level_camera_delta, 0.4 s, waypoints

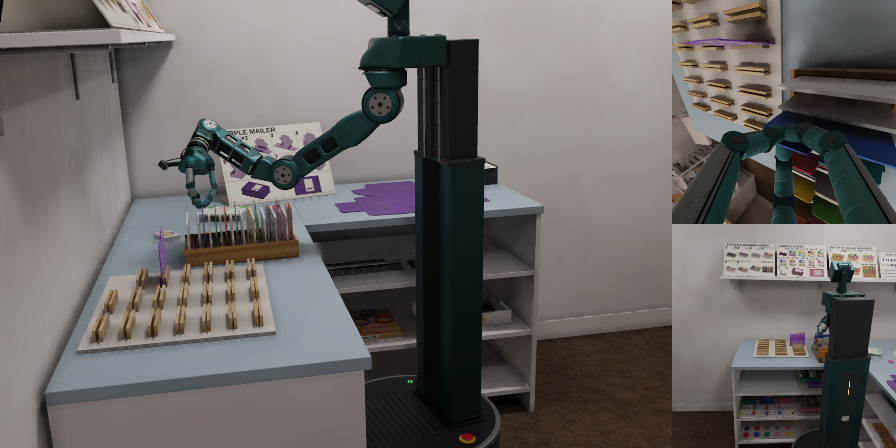R -389 435 1911, 11 86 -49, 38 42 82, 0, tips 0 -5 152, 6 3 151, -8 5 151. Base. Camera 603, -1 26 97, 100 4 0

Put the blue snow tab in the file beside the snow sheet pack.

R500524500500500500532t500525482i470483473m530482473 B500500500
